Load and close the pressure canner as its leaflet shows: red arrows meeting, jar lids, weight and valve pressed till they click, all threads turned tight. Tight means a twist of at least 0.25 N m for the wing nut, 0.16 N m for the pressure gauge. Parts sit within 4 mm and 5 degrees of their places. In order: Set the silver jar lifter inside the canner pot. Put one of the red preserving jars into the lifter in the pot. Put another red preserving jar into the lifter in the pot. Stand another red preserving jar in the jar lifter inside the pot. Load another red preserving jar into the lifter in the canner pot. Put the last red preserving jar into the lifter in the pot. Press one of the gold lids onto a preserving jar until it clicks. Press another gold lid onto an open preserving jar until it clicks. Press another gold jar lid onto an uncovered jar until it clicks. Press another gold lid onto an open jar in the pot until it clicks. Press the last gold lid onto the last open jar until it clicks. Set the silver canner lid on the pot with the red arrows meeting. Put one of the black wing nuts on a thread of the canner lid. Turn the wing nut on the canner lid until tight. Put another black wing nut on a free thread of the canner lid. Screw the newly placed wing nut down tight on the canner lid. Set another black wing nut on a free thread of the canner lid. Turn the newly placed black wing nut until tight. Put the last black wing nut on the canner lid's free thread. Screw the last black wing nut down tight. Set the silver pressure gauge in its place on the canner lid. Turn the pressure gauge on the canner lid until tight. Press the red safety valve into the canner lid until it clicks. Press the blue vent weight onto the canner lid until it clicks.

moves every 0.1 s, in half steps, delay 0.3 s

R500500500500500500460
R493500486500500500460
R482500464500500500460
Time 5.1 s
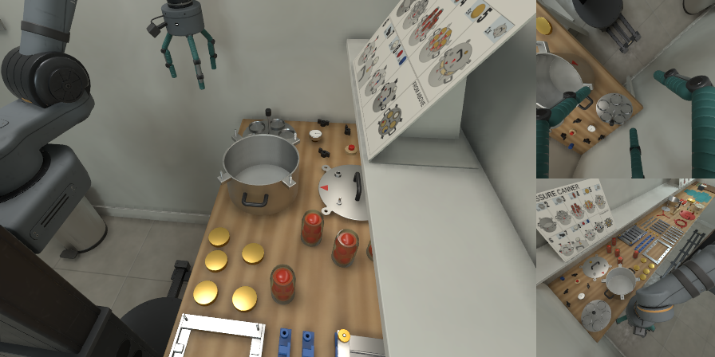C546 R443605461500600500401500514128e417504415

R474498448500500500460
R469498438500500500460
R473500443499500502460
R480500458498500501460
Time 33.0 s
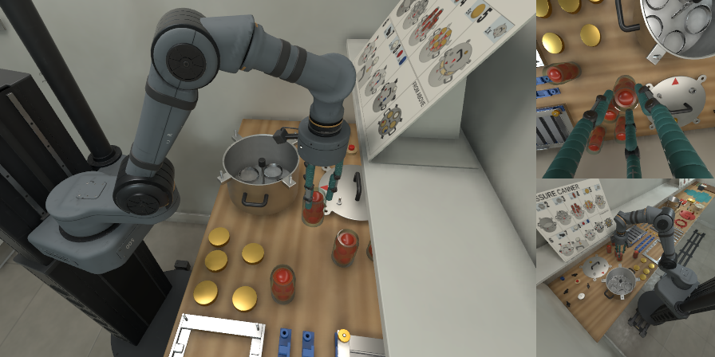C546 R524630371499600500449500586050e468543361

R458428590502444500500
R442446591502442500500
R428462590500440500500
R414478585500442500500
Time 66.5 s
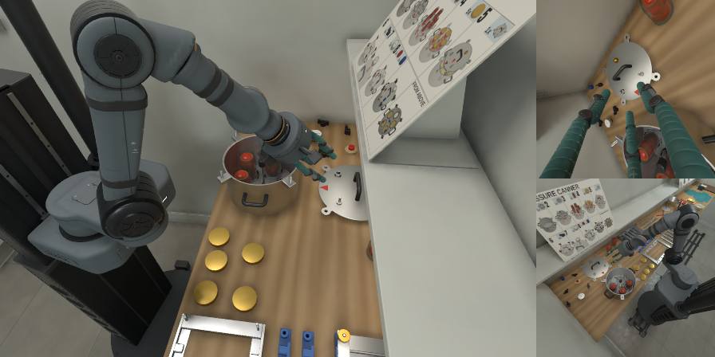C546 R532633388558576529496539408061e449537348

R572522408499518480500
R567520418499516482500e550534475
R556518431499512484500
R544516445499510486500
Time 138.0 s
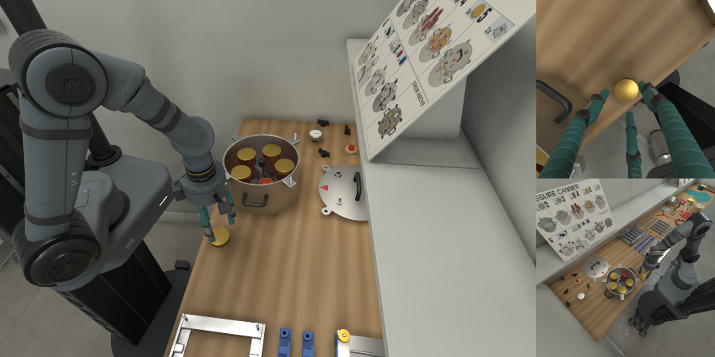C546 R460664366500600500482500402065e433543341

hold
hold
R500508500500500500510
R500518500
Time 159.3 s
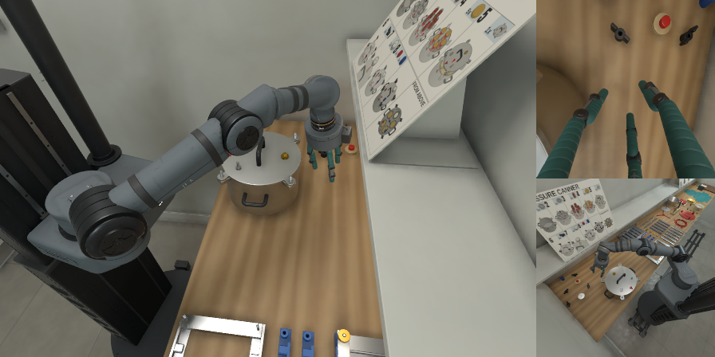C546 R542662418519597515577476560069e481588372

B489552501
B489550500
B490543500
B493531500
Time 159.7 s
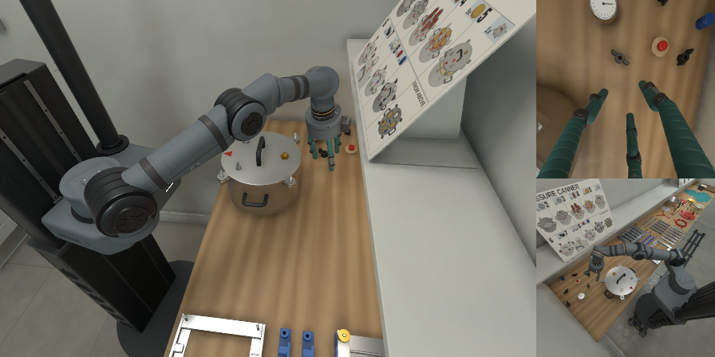C546 R543662433519597515576476560069e482588386

B497516501
hold
hold
hold
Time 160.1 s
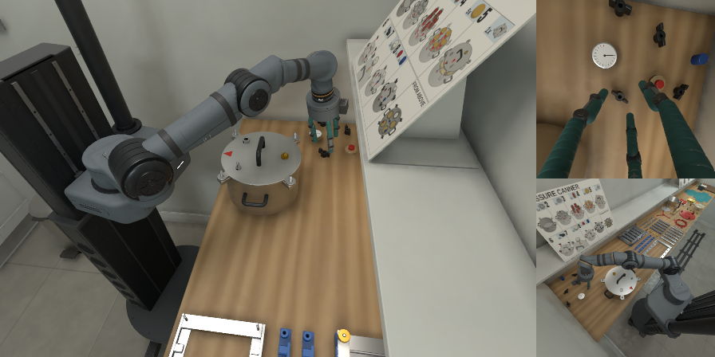C546 R546662454519597515576476560069e485588406

hold
hold
hold
hold
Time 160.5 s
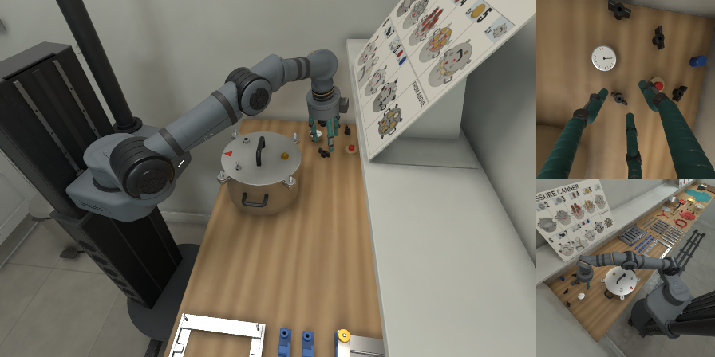C546 R546662454519597515576476560069e485588407

R502514498
R504528496
R504534496
R504530498
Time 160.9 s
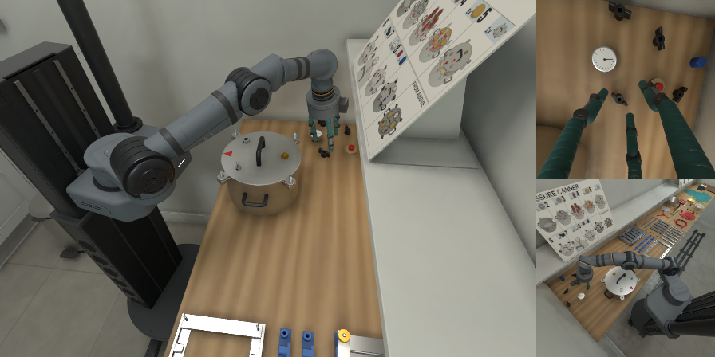C546 R546662454519597515576476560069e485588407

R502524502
R502518502
hold
R500502500
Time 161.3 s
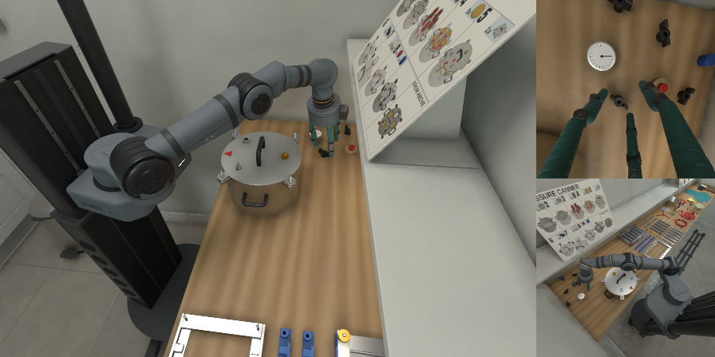C546 R547669453519597515576476560069e486592407

R500500500
hold
R500500500500502500481
R500504500
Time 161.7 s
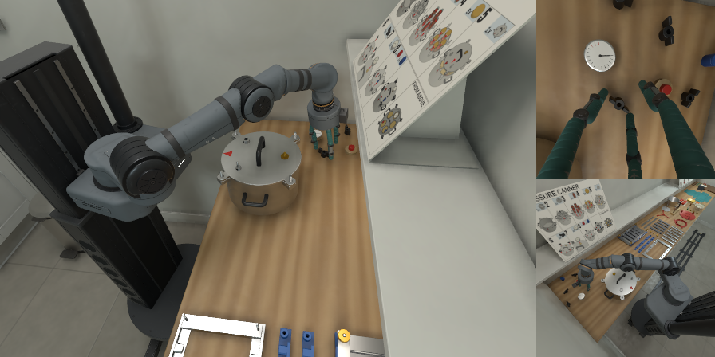C546 R547671454519597515576476560069e486593407

R500506500
hold
hold
hold
R500474500
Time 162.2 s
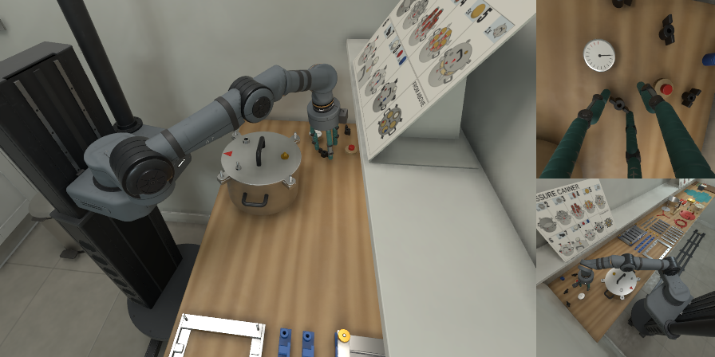C546 R547672453519597515577476559057e486594407

R500446502
R493418508500498500505
R483402515498496500500
R470390524496492500500
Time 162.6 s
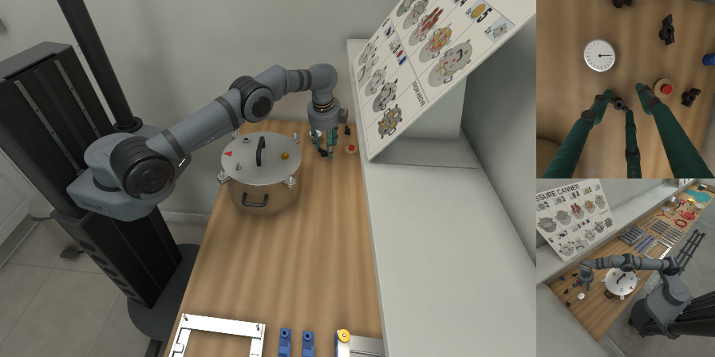C546 R547670454519597515577476559054e486592407

R458386531496486502500
R454384529498482502500e481436517
R455382519498480502500e485438515
R450384505500476504500
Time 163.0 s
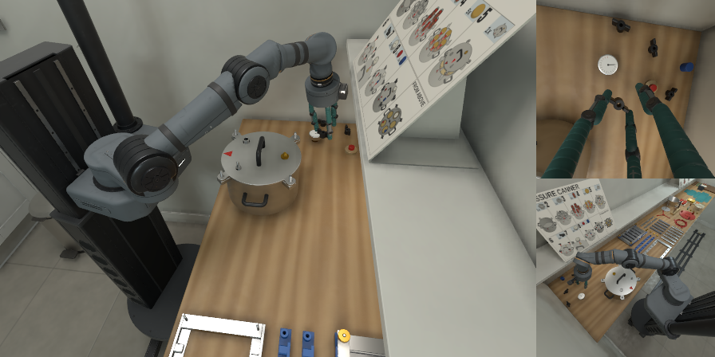C546 R542646458519597515574476563054e482575410

R436392494502472504500
R415420480500472502500
R394446469498474500500
R384476462498476500500
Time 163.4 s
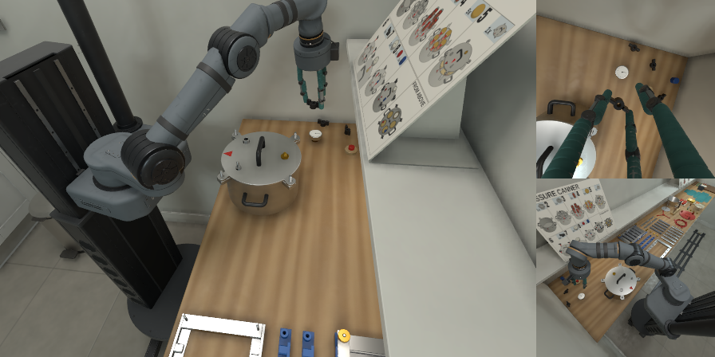C546 R533623461516597518564476573054e478565410

R385500458500480502500
R387526458500482504500
R388542460500482504500
R396550463500482502500
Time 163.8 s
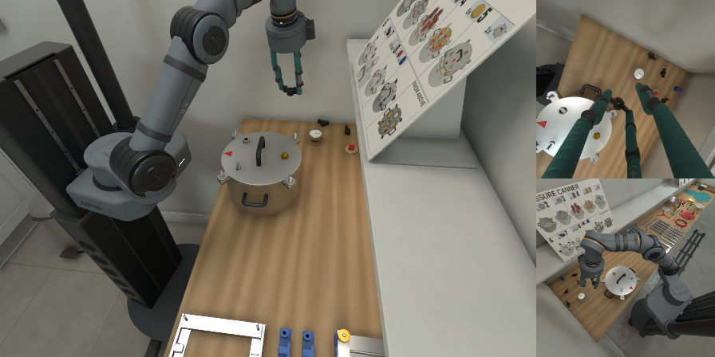C546 R512610455513597520548476584054e462553399

R406552466500484502500
R424546469500486502500e450474465
R440540472500488502500e470474470
R459530479500492504500e483480479
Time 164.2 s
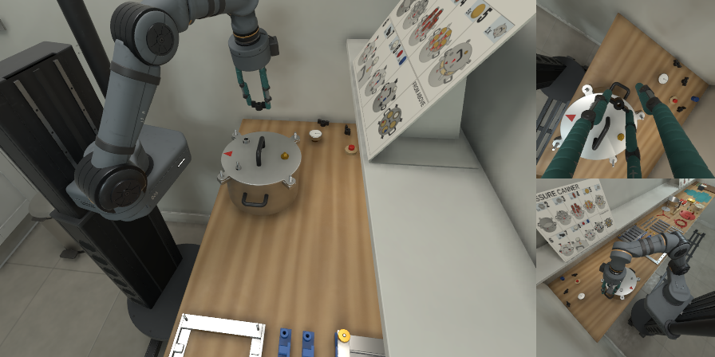C546 R485620446510597522535475590054e438546384

R471520486e493488489
R484510493498498502500e498494496
hold
hold
